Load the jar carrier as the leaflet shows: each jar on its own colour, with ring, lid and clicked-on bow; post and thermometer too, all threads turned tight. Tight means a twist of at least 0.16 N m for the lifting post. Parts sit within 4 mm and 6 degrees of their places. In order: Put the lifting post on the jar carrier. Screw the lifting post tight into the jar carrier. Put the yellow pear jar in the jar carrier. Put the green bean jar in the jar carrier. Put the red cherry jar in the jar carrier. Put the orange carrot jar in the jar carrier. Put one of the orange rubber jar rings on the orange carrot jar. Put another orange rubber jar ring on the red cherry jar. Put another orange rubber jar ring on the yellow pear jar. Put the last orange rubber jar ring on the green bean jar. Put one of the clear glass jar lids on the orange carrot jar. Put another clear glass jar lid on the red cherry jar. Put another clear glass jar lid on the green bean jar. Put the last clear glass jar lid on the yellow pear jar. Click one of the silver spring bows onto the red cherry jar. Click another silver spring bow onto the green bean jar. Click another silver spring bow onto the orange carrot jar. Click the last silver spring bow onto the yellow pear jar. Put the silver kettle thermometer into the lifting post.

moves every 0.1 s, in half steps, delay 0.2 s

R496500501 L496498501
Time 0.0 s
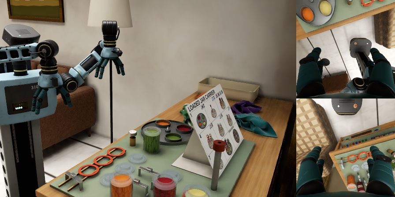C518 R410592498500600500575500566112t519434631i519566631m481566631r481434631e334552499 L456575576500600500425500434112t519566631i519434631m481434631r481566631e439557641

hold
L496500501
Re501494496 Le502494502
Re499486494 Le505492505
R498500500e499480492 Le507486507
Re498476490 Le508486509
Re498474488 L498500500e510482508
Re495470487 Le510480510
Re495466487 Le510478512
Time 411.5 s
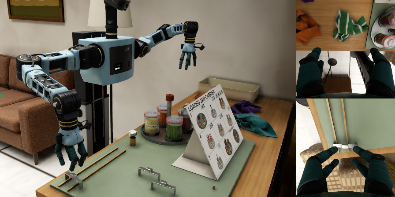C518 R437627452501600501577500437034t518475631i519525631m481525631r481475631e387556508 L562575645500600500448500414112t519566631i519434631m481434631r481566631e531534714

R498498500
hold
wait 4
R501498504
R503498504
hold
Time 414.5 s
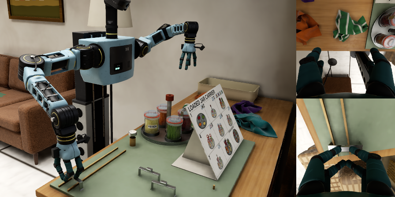C518 R436638451500600500576500435016t518483630i519516630m481506626r481495626e389556506 L562575645500600500448500414112t519566631i519434631m481434631r481566631e531534714

hold
Ri500477489
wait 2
R501488504
R505476507500498500500
R520466521500490500500
R539464536500482500500
R561460558500470502500
R583456574500462500500
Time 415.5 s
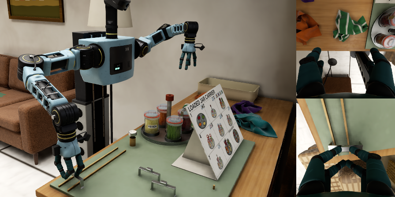C518 R437635452500600499577499436016t518484630i519516630m481506627r481495627e388556507 L562575645500600500448500414112t519566631i519434631m481434631r481566631e531534714

R595454586500456500500
R601454593502452500500
R603454595502450500500
R603454595502450502500
R603454595502450500500
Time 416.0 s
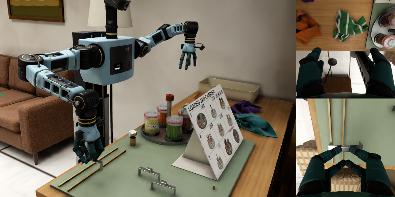C518 R452627465500600499590500457016t518484630i519516630m481506627r481495627e389556506 L562575645500600500448500414112t519566631i519434631m481434631r481566631e531534714

R603454597502450500500
R603456597502450500500
R603456597502450500500e581488467 Le500500500
R605458595502450500500
R605458595502450500500
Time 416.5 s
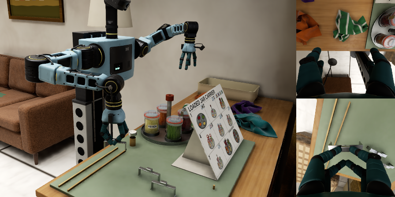C518 R473618484499600499600500490016t518484630i519516630m481506627r481495627e399555501 L562575645500600500448500414112t519566631i519434631m481434631r481566631e531534714

R603458595500450500500
R603460597500450500500
R603460597502450498500
R605464597502450498500e624478502
R603466597502448498500e622476510
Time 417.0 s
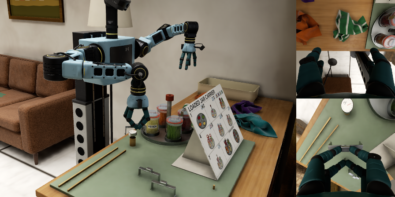C518 R494610503499600499597501525016t518484630i519516630m481506627r481495627e419552495 L562575645500600500448500414112t519566631i519434631m481434631r481566631e531534714

R603468597502448500500e626478520
R603470597502450500500e625482530
R605474597502450498500e625486540
R605482597502450498500e623488551
R603490595502450498500e619490559
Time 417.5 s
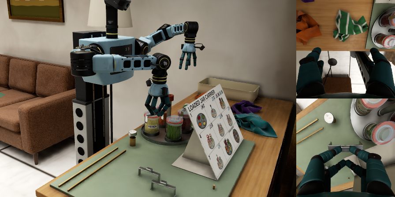C518 R516603522499600500582501557016t518484630i519516630m481506627r481495627e444548497 L562575645500600500448500414112t519566631i519434631m481434631r481566631e531534714

R594504589502454498500e607500562
R581520577502460498500
R557534555499472496500
R532540531499482496500
R512532512
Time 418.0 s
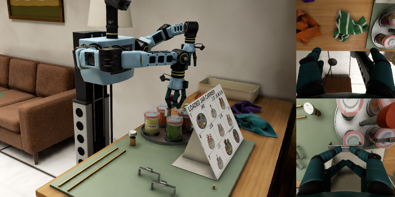C518 R536602541498600500559501581016t518484630i519516630m481506627r481495627e467546509 L562575646500600500448500414112t519566631i519434631m481434631r481566631e531534714

hold
hold
hold
hold
hold
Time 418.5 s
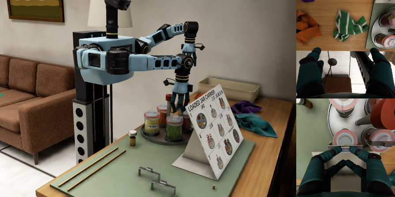C518 R540608545499600500552500585016t518484630i519516630m481506627r481495627e472549512 L562575645500600500448500414112t519566631i519434631m481434631r481566631e531534714

hold
hold
hold
R495498497
hold
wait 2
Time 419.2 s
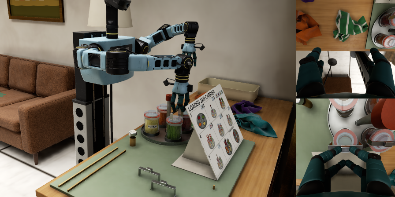C518 R540608545500600500553500585016t518484630i519516630m481506627r481495627e471549512 L562575646500600500448500414112t519566631i519434631m481434631r481566631e531534714

R496500499
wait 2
R496510501
R494522501
R494530501
R496530501
R496526501
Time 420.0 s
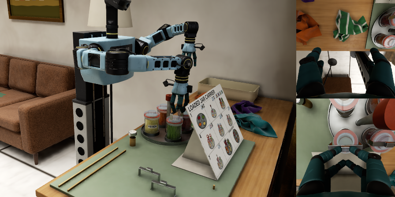C518 R540609545500600500553500585016t518484630i519516630m481506627r481495627e471550511 L562575646500600500448500414112t519566631i519434631m481434631r481566631e531534714

R496524501
R496520501
R498518500
R498520500
R498522500
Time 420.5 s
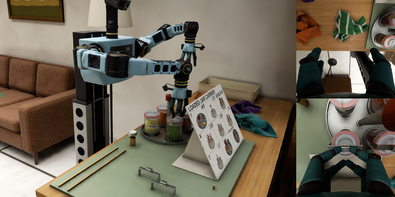C518 R540614545500600500553500585016t518484630i519516630m481506627r481495627e471552511 L562575646500600500448500414112t519566631i519434631m481434631r481566631e531534714

hold
hold
R496512501
R496506501
R496500501
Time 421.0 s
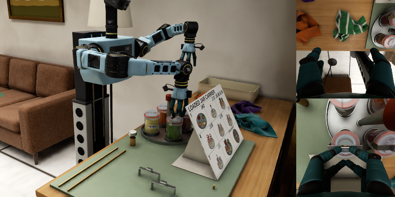C518 R540614545499600500553500585016t518483630i519515629m481506627r481495627e472553512 L562575646500600500448500414112t519566631i519434631m481434631r481566631e531534714

R496494501
hold
R496494501
hold
hold
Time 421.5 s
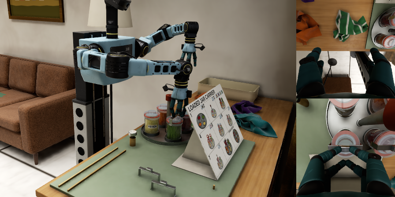C518 R540614545499600500553500585016t518483630i519516630m481506627r481495627e471552511 L562575645500600500448500414112t519566631i519434631m481434631r481566631e531534714

hold
hold
R498496500502500500500
hold
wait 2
R496498501
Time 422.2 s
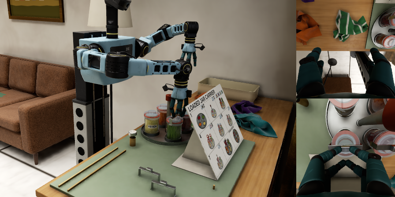C518 R540614545500600500553500585016t518484630i519516630m481506627r481495627e471552511 L562575645500600500448500414112t519566631i519434631m481434631r481566631e531534714

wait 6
Rm500488493r500512493
Rt500510496i500482493m500492496r500508495
Rt500503499i500495498m500499499r500501499
Rt500499500i500501500m500503500r500497500
Rt500497500i500503500m500506500r500495500
Rt500495500i500505500m500508501r500492501
Rt500492501i500508501m500514503r500486503
R498500498i500506500m500513503r500486503
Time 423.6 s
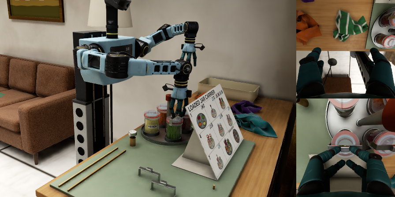C518 R540614545500600501552500585021t518480630i519518630m481510627r481491627e471552511 L562575645500600500448500414112t519566631i519434631m481434631r481566631e531534714

Rt500498501i500504501m500510503r500489503
Rm500506502
hold
hold
hold
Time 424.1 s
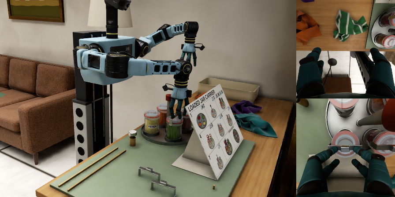C518 R540614545500600501553500585034t518475631i519525631m481524631r481476631e471552511 L562575646500600500448500414112t519566631i519434631m481434631r481566631e531534714

hold
R498484500
R498464500t500501499
R498438498
R496420499
R496406499t500499500
R496402501
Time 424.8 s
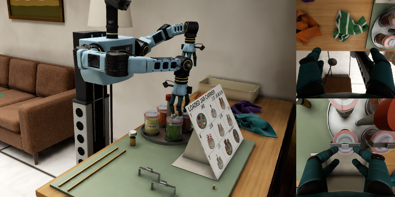C518 R540608545500600500553500585033t518476631i519525631m481525631r481475631e471551511 L562575646500600500448500414112t519566631i519434631m481434631r481566631e531534714

R496408501e501460508
R498424500e502460510
R496450499e503474508
hold
hold
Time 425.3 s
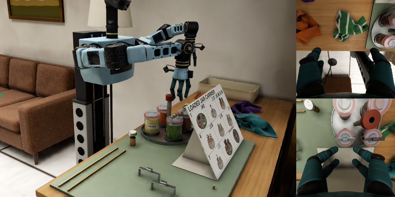C518 R540591545500600501552499585034t518475631i519525631m481525631r481475631e470543512 L562575646500600500448500414112t519566631i519434631m481434631r481566631e531534714

hold
hold
hold
B498497505
B495491515
B492484527
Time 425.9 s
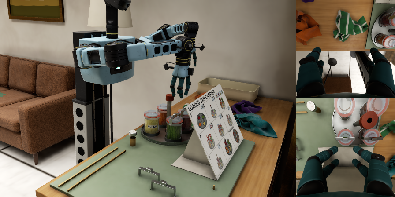C518 R540589545500600500553500585034t518475631i519525631m481525631r481475631e471542512 L562575646500600500448500414112t519566631i519434631m481434631r481566631e531534714

B488478538
B485472548
B483466558
B481460566
B479456573
